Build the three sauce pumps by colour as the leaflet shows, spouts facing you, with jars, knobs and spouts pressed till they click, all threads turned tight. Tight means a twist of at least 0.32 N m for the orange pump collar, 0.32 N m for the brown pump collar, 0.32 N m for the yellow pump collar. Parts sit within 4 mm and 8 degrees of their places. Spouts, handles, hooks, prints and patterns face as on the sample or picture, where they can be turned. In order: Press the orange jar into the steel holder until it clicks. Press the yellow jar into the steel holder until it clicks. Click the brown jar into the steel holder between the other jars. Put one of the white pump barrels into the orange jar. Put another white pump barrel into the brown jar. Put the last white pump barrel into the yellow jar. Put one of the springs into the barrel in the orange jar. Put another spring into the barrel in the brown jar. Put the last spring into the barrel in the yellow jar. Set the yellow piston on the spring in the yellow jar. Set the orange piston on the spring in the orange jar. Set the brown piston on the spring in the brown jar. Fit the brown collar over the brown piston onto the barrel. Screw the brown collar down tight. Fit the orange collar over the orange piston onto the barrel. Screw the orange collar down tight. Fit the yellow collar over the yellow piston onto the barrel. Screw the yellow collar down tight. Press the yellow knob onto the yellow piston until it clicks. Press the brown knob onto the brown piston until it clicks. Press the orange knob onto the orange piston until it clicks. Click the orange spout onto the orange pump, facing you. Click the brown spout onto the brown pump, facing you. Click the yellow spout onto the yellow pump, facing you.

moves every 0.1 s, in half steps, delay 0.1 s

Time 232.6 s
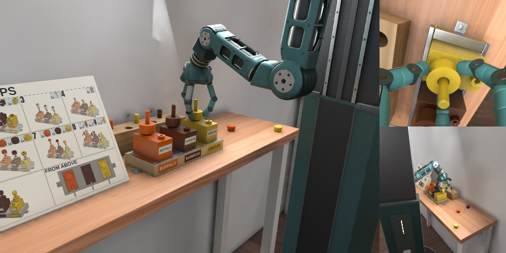C517 R510571514501600500558499419041t500471652i525515652m475515652e565533457

R500500500500506500500t500515494i478487489m522487489
R500500500500508500500
R500498500500516500500
R500498500500544500500
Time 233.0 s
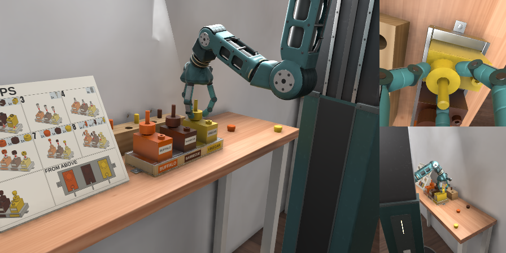C517 R510571514501600500554499416037t500474651i524514652m476514652e565533457

R500498500500574500500
R500498500500590500500
R500498500500592500500
R499498502500594500500
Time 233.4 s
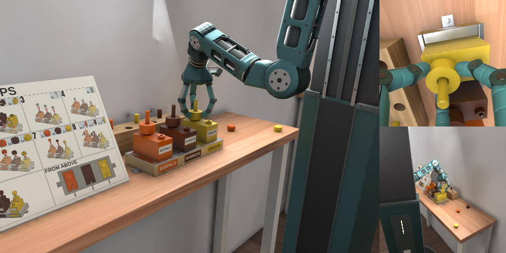C517 R510571514500600499508499400037t500473651i523513652m477513652e562533458

R498498503502594501500
R498500503500596500500
R500500503500590500500
R500498503500560500500
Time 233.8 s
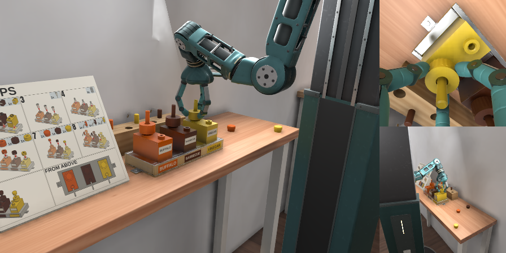C517 R510571514499600500448499414037t500472651i523513652m477513652e555532463

R500498503500528497500
Rt500515494m518489491
hold
Rt500512496i485490493m514491494
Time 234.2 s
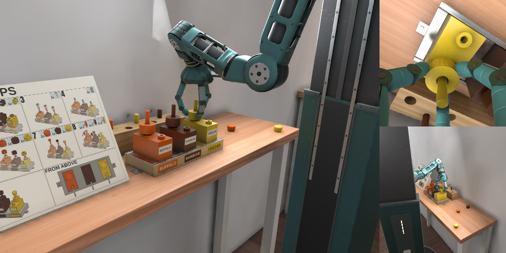C517 R510571514500600500434500424037t500472651i523513652m477513652e551531465

R500498503t500504499i495497498m505497498
Rt500499500i501500500m501500500
R500498503t500499500i502501500m499500500
Rt500498500i502501500m499500500
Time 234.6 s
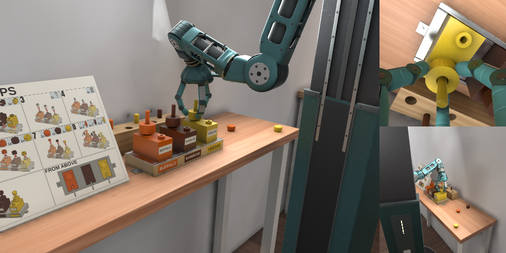C517 R510571514500600500434500425040t500471652i525514652m476514652e551531465

R500500503499502502500t500498500i502501500m499501500
R500500500t500495500i504503500m495503500
Ri505503500m494504500
Rm495503500
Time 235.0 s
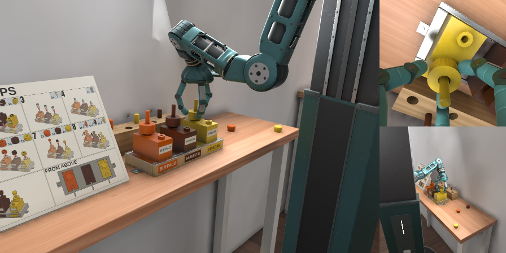C517 R510571514499600500433499426048t500467652i528516652m473516652e551531466

Rt500498500i502501500
hold
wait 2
R500480500t500504500i496498500m504498500
R502464501502498501500
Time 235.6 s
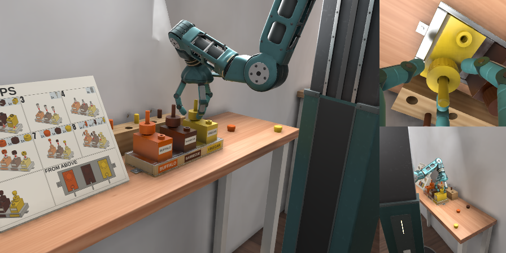C517 R510571514499600499433499426055t500465652i531518652m469518652e551531466

R505454506503494502500i496498500m504498500
R515460514503492502500t500499500i499500500m501500500
R533476532502494501500t500504499i494496498m506496498
R553496549t500501500i498499500m502499500
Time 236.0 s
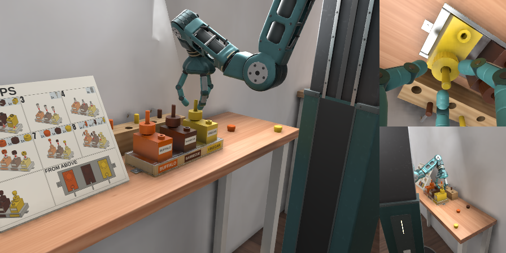C517 R511563515498600501435500424047t500468652i527516652m473516652e550531466

R575512561498502499500t500503499i495497498m505497498
R589522561497506498500t500509498i488493496m512493496
R596526559500510497500t500500501i499500500m501500500
R597528554500510497500t500505499i494496498m506497498
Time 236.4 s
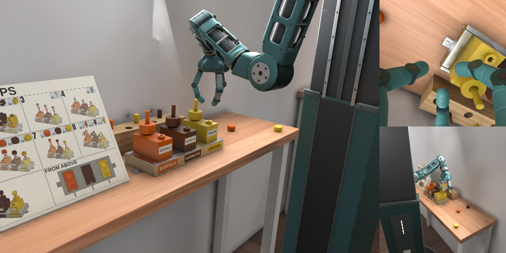C517 R525564527498600500435499424035t500472651i522512650m479512651e555531468

R598528553501510498500t500496502i508504503m492505503
R599530551501510498500
R601528552501512498500
R598528553501510498500
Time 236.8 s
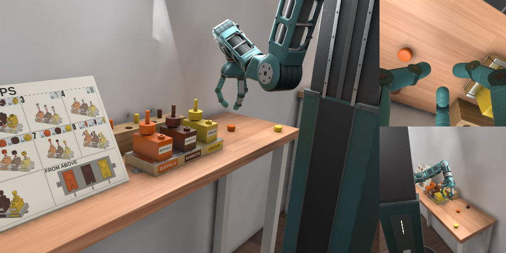C517 R545570538499600499430499429037t500472652i522513651m477513652e560532469

R598528553501510498500t500499500
R599530551501510498500
R599530551501510498500
R597530550503510500500
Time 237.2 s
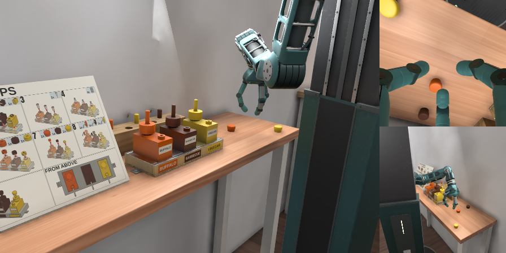C517 R565576549499600499424499434042t500471652i525515652m475515652e564531474

R596534549503508500500
R587536545501508498500
R565536533501506498500
R539534521501504498500
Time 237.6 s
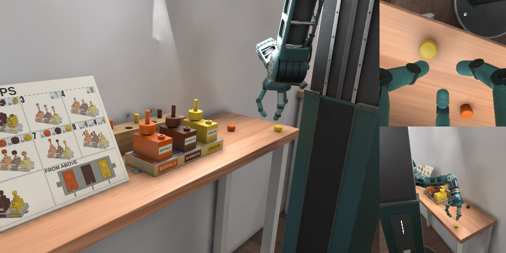C517 R584583559499600499421499439042t500471652i525515652m474515652e569528483

R517522510
hold
hold
hold
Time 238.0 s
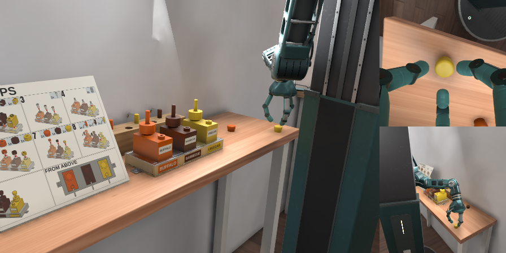C517 R590588562500600499419499441042t500471652i525515652m474515652e571527486

R500510497
R498520496
R498528496
R498526499
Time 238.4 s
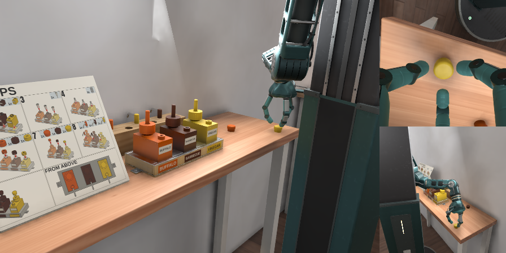C517 R590590562500600499419499441042t500471652i525515652m474515652e571527486

R500522500
R500516500
R500510500
hold
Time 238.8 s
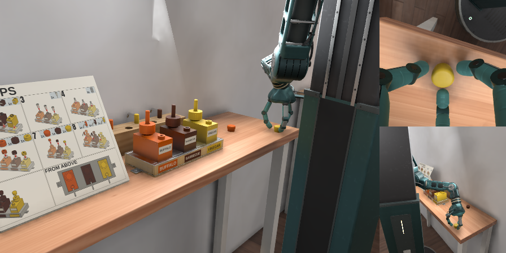C517 R589594561500600499419500441042t500471652i525515652m474515652e571527486

hold
hold
Rt500505500i495497500m505497500
Rt500511500i491495500m509495500
Rt500508497i490494496m510494496
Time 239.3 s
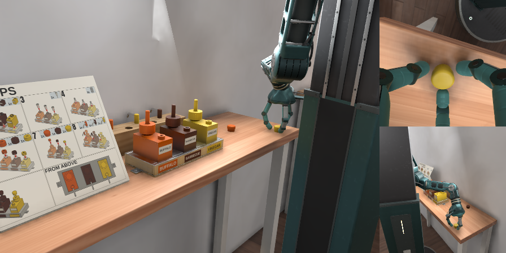C517 R589595561500600500419500441034t500475652i522513653m478513653e571527486

Rt500501500i499499500m501499500
Rt500503499i496498499m504498499
Rt500516494i482490491m517490491
Rt500527487i468482479m532482479
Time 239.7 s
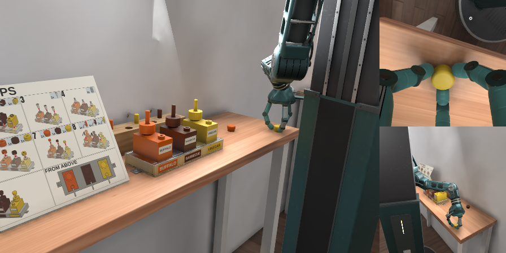C517 R589595561500600500419500441027t500478652i519511652m481511652e571527486

Rt500530482i463479471m536479471
Rt500528483i465480473m534480474
Rt500527484i467481475m532482476
Rt500526485i469482477m531482478
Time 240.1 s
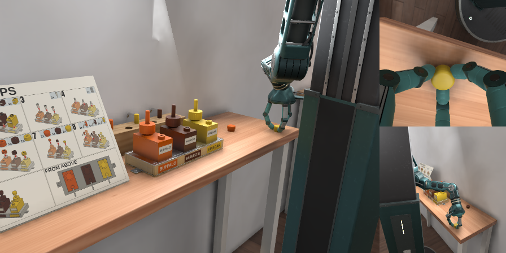C517 R589595561500600500419500441023t500480651i517510651m483510651e571527486

Rt500525486i469482478m530483479
Ri470483478
R498488499t500524487i470483479
R497470498502498501500m529483480
R484456491502492501500
R462448477500486500500
